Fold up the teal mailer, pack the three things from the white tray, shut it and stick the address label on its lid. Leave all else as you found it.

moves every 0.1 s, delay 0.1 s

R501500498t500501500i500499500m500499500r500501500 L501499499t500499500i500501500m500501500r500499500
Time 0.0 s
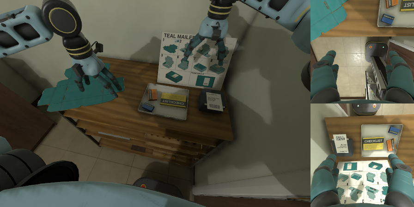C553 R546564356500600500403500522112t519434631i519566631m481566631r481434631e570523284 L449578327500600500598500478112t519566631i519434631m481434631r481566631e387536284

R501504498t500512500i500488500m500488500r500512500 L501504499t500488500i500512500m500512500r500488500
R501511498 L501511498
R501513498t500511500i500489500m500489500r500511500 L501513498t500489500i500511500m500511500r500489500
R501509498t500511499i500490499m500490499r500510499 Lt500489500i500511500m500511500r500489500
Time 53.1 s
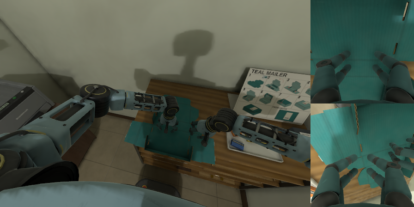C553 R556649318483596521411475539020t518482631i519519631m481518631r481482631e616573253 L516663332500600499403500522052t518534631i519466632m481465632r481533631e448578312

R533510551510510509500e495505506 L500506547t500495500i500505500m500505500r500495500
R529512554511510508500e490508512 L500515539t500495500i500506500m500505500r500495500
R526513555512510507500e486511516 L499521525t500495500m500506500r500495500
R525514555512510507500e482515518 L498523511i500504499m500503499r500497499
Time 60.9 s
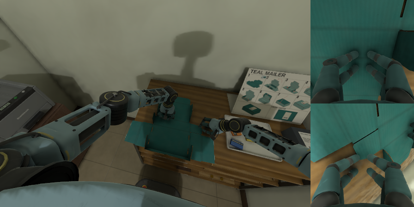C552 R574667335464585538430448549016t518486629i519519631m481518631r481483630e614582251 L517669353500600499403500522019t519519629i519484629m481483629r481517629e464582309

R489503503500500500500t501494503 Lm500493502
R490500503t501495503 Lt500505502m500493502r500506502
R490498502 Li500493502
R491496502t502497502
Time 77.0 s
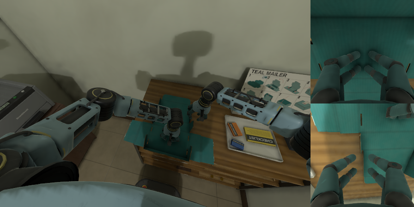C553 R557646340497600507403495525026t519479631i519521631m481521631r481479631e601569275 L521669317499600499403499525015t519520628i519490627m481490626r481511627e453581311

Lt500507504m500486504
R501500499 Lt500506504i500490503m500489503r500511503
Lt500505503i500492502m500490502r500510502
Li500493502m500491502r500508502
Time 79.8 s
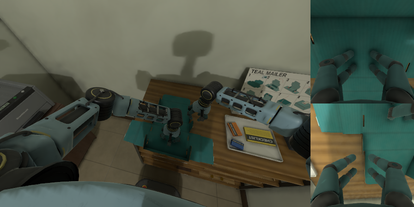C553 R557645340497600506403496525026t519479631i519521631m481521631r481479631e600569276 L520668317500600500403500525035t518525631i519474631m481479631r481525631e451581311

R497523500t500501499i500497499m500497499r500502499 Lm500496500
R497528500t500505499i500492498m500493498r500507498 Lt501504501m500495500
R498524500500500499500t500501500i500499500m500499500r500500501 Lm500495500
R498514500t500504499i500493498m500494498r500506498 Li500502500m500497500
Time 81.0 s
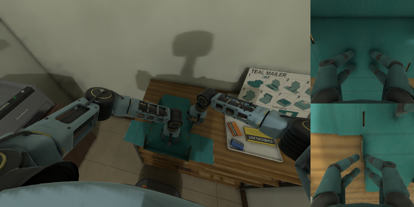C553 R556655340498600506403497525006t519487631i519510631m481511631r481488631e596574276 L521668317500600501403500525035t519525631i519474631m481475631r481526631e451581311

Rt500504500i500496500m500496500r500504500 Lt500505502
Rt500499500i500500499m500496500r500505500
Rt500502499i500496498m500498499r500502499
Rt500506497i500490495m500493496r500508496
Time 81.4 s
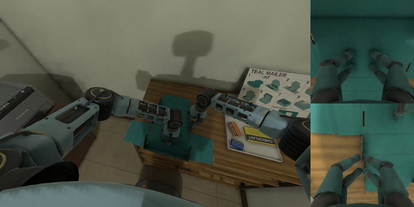C553 R556655340498600506403497525001t519490631i519507632m481507631r481493631e596574276 L521668317500600500403500525035t519526631i519475631m481474631r481526631e451581311

Rt500511496i500485493m500487493r500513493
Rt500511495i500484492m500486492r500514492 Lr500498500
R498498497501500500500
R497495493504500499500m500487493r500513493
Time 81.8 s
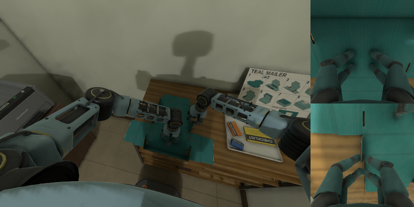C553 R556655340498600506403497525000t519492631i519506631m481506630r481494630e596574276 L521668317500600500403500525035t519526631i519475631m481474631r481526631e451581311

R496492487507500498500 Lt500505501i500501500
R495490481510500497500i500484492
R493490475512500497500
R492492471513500496500e520493484 Lr500498500
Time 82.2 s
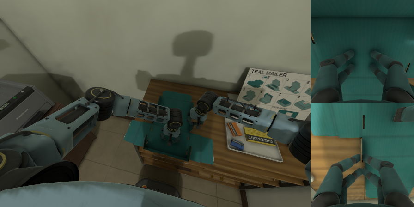C553 R555653336501599515403497524000t518492630i519506631m481505630r481494630e601573273 L521668317500600500403500525035t519526631i519475631m481474631r481526631e451581311

R490495468514500496500
R490499466515500496500 Li500501500
R489504466515500496500 Lt500504501
R490509467515500496500 Lr500499500
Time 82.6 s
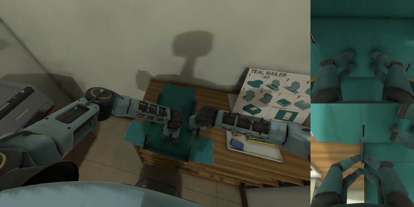C553 R553651326505594533403497524000t518492630i519506631m481505630r481494630e607571268 L521668317500600500403500525035t519526631i519475631m481474631r481525631e451581311

R491513470514500496500
R492516474513500496500
R493517479511500497500
R495516484508500498500 Lm500501500
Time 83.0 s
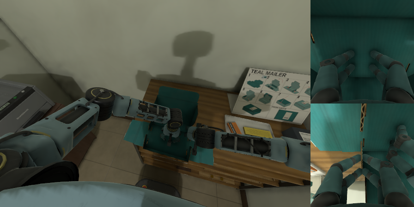C553 R550655317509587549403497523000t518492630i519506631m481504629r481495629e610576263 L521668317500600500403500525035t519526631i519475631m481474631r481525631e451581311

R496514489 L496497499t500510501i500495500m500496500r500504500
L494476499i500494499m500495499r500505499
L486456497502500499500t500499500i500504499m500504499r500497499
R500507498499500500500 L474445493503500498500t500487498i500513498m500512498r500488498
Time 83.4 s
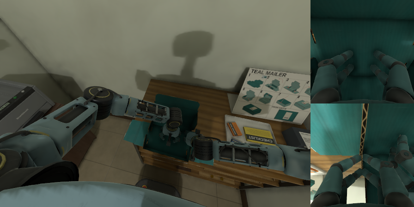C553 R549657314510583555403497523000t518492630i519506631m481504628r481496628e609580261 L519664317500600500403500525046t519534632i519471631m481471631r481528631e450580312

L461451492504500499500t500482496i500519496m500519496r500482496e453469510
L451461494503500499500t500494500i500503501m500503501r500497501
L444474501502500500500t500499500i500501500m500501500r500499500
L438486508t500503501i500494502m500494502r500506502
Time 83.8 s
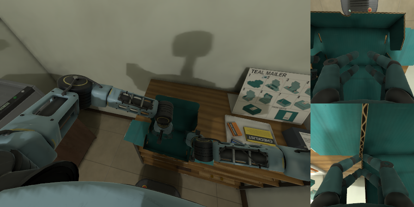C553 R549657314510583555403496523000t519492630i519506631m481504628r481495628e609580261 L507648315503600505403501525019t519519630i519484630m481483630r481516629e436571315

L443500513
L457515513t500501501r500503501
L476524510i500501500m500501500r500499500
L490526505t500496499i500507498m500508498r500493498
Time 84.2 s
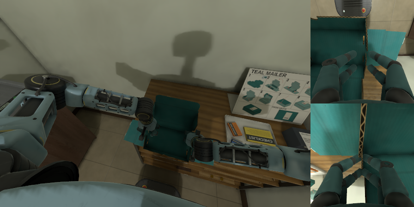C553 R550657314510583555403497523000t519492630i519506631m481504628r481495628e610580261 L490649318503600505403501525025t519521631i519480631m481479631r481521631e418567311

L499524503t500498500i500502500m500502500r500499500
L502522501t500494498i500507498m500507498r500493498
L501518501t500499500i500500501m500500501r500500501
L500511500t500496498i500506498m500507498r500493498
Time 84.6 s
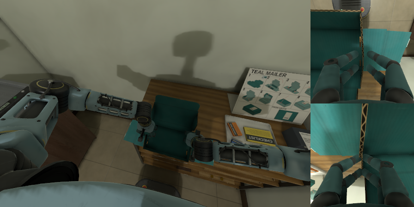C553 R549657314510583555403496523000t519492630i519506631m481504628r481495628e610580261 L488657319502600505403501525016t519517630i519485630m481485630r481516629e418571310

Lt500501501i500500501m500500501r500501501
Lt500496499i500506498m500506498r500495498
Rm500490496 Lt500499502i500501502m500501502r500500502
Lt500498501i500501502r500499502
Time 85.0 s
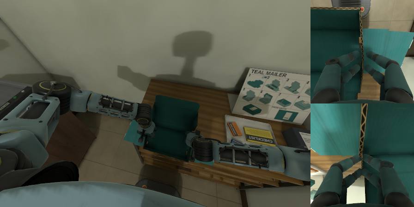C553 R549657314510583555403496523000t519492630i519506631m481504628r481495628e610580261 L488659319502600505403501525010t519515630i519488629m481488629r481513629e419572310

Lt500498501i500501502m500501502r500500502
Lt500496501i500503501m500504501r500497501
Lt500495500i500505500m500505500r500495500
Lt500495500i500505500m500505500r500495500
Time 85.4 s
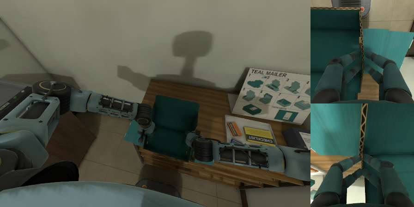C553 R549657314510583555403496523000t519492630i519506631m481504628r481496628e610580261 L488659319502600505403501525006t519512631i519490631m481490631r481512631e418572310

Lt500494500i500505500m500505500r500495500
Lt500499499i500501499m500502499r500499499
Lt500496497i500508496m500508496r500493496
Lt500492496i500514493m500513493r500487494
Lt500490495i500517491m500516491r500483491
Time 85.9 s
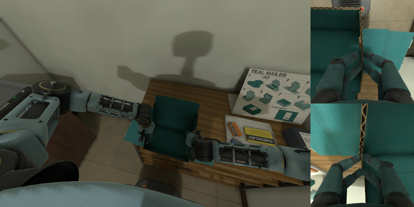C553 R549657314510583555403496523000t519492630i519506631m481504628r481496628e610580261 L488659319502600505403501525000t519509631i519492631m481493631r481509631e418572310

Li500515492m500515492r500484492
L502502500501500500500i500515492
Ri500483491r500511496 L505506500503500499500e506501502
L507510501505500499500
L508513501506500499500
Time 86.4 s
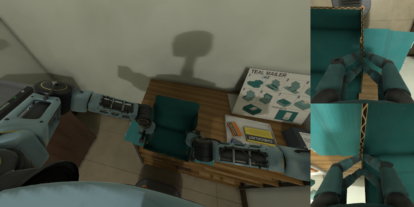C553 R550657314510583555403496523000t519492630i519506631m481504628r481496628e610580261 L489660320502600507403501525000t518508630i519494630m481494630r481508630e419572310

L509517502506500499500
L509518501505500498500
L507520501504500498500
L505522501
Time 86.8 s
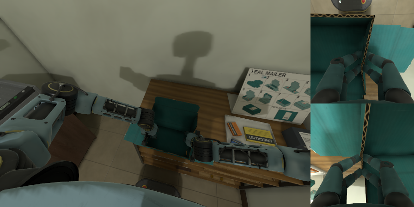C553 R549657314510583555403496523000t519492630i519506631m481504628r481495629e609580261 L493664321504599514403500525000t518508630i519494630m481494631r481507630e422574311

L502521501
L501516500r500486494
hold
hold
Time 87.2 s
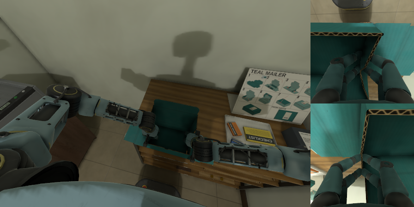C552 R549658314510583555403497523000t519492630i519506631m481503628r481495629e610580262 L494667321505599516403501525000t518508630i519494630m481494630r481507630e424577311

hold
R501503502t500507497i500487494m500493498r500510496 L499510500
R501502502t500502499i500496498m500498499r500503499
R501501501t500499500i500501500m500501500r500499500
R501498499t500497500i500503500m500504500r500497500
R501484488498500500500t500495500i500505500m500506501r500495500
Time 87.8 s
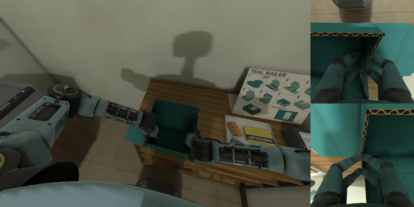C553 R549657313510583555403497523001t519491631i519508632m481504628r481493630e610580261 L494667321505599516403501525000t518508630i519495630m481494630r481508630e424577311

R503471475498500500500t500483500i500520499m500521502r500481500
R517472463496500500500t500480501i500523499m500524503r500478501e523479477
R533484458494501499500i500518499
R545496457492502499500
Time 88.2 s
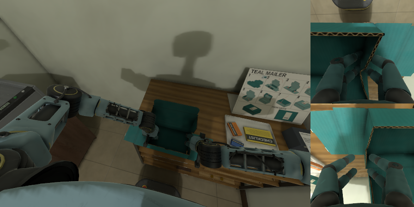C553 R552650304510585552403497523036t519473631i519526631m481523630r481476631e614576257 L494667321505599515403501525000t518508630i519495630m481494630r481508630e424577311

R548504456492502500500i500503500r500495500
R543514454495501499500
R536523452499501498500m500502500
R529532451503501498500
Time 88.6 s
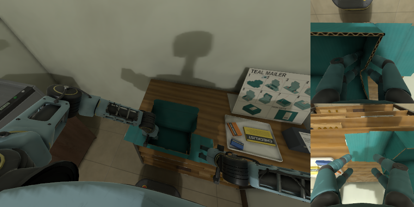C553 R568651289511588546403499524046t519469631i519531631m481530631r481469631e624569240 L494667321505599516403501525000t518508630i519495630m481494630r481508630e424577311

R523538451507501497500m500501500
R519543454509500497500
R515546460511500496500
R510550474514500496500
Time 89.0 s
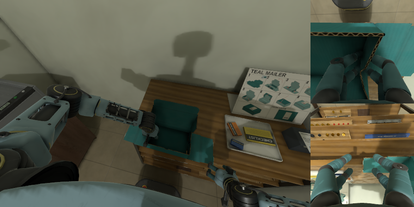C553 R576665273514584553403500525046t519469631i519531631m481531631r481469631e625570227 L494667321505599516403501525000t518508630i519495630m481494630r481508630e424577311

R504551489517500496500
R501544504516499496500
R502532515513499497500
R506518524508500498500
